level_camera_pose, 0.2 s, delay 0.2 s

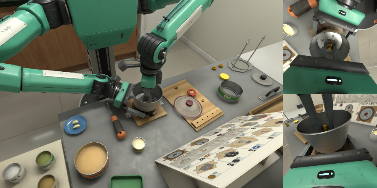R 46 512 414, 94 26 -22, -23 1 -97, 110. L 47 459 416, 0 100 0, 9 0 100, 18. Base. Camera 550, 4 74 67, 100 -6 0
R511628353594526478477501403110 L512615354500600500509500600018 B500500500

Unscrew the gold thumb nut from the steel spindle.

R511628354 L512616354500600500529500596013
